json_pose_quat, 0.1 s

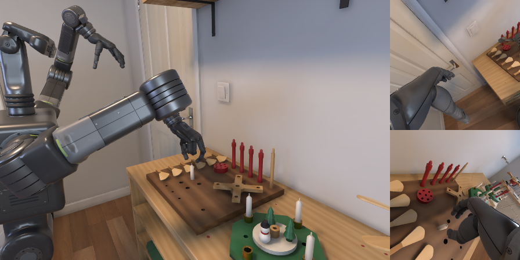R 498 -102 112, 0 0 -100, 51 -86 0, 35, tips 15 22 124, 24 72 125, 6 72 125, -10 40 66, -22 39 60. L 331 307 451, 0 0 -100, -100 0 0, 96, tips 15 12 123, 21 -106 124, 4 -106 125, -13 -107 122, -28 -104 102. Base. Camera 113 -785 437, 49 83 -27, 86 -52 -4
{"right": {"position": [0.498, -0.102, 0.112], "rotation": [0.002, 0.965, 0.264, 0.001], "gripper": 0.035, "thumb": [0.015, 0.022, 0.124], "index": [0.024, 0.072, 0.125], "middle": [0.006, 0.072, 0.125], "ring": [-0.010, 0.040, 0.066], "little": [-0.022, 0.039, 0.060]}, "left": {"position": [0.331, 0.307, 0.451], "rotation": [0.002, 0.707, -0.707, 0.001], "gripper": 0.096, "thumb": [0.015, 0.012, 0.123], "index": [0.021, -0.106, 0.124], "middle": [0.004, -0.106, 0.125], "ring": [-0.013, -0.107, 0.122], "little": [-0.028, -0.104, 0.102]}, "base": [0.000, 0.000, 0.000]}

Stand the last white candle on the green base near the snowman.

{"right": {"position": [0.498, -0.094, 0.110], "rotation": [0.000, 0.964, 0.265, 0.002]}, "left": {"position": [0.330, 0.306, 0.452]}}
